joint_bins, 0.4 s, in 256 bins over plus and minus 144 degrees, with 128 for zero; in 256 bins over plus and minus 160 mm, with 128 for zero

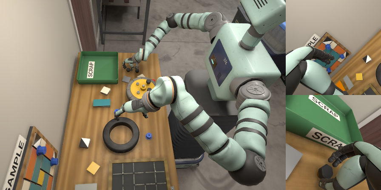R joints 40 56 -72 91 42 -73 119, 474 -331 882, 0 0 -100, 85 -53 0, 36, tips 13 15 104, 20 64 105, 6 64 106. L joints 78 79 -51 109 108 -97 79, 488 277 1310, 0 0 -100, -100 0 0, 81, tips 13 10 103, 20 -89 104, 5 -89 105. Torso joints 408. Base. Camera 523 581 1898, -11 -55 -83, -99 7 9

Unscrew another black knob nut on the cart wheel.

130 133 131 138 134 121 128 99 128 130 128 128 126 128 128 126 128 128 128 128 128 128 128 128 255 128 128 128 128 128 128 128 128 128 128 128 128 128
